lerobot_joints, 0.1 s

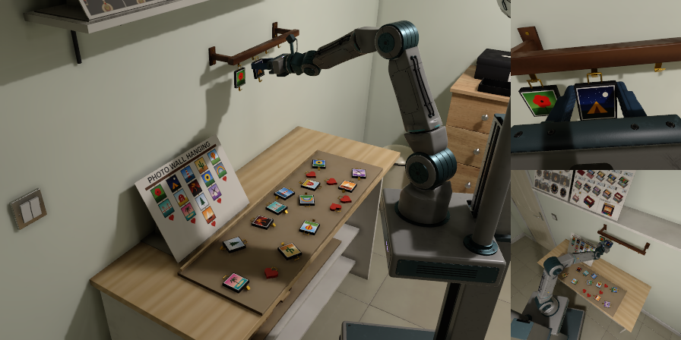R joints 45 23 3 98 -41 -25 34, 627 -434 501, 89 -42 -17, -43 -90 0, 57. Torso joints 598. Base. Camera 388 1290 1061, 13 -85 -50, -99 -14 -1
{"j1.pos": 44.8, "j2.pos": 22.5, "j3.pos": 2.8, "j4.pos": 98.0, "j5.pos": -40.9, "j6.pos": -25.5, "j7.pos": 34.1, "grip.pos": 52, "t1.pos": 597.7, "forward.pos": 0.0, "left.pos": 0.0, "turn_left.pos": 0.0}

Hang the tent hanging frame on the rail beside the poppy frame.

{"j1.pos": 44.4, "j2.pos": 23.7, "j3.pos": 2.7, "j4.pos": 96.6, "j5.pos": -40.2, "j6.pos": -25.5, "j7.pos": 33.8, "grip.pos": 44, "t1.pos": 597.7, "forward.pos": -0.1, "left.pos": 0.0, "turn_left.pos": 0.0}
